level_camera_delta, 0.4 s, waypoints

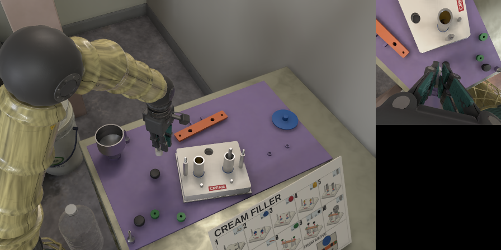R -79 973 733, 0 100 1, -44 0 -90, 10. Base. Camera 1132, 0 77 64, 100 0 0

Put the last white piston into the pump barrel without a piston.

R590438476500471500490 B500500500
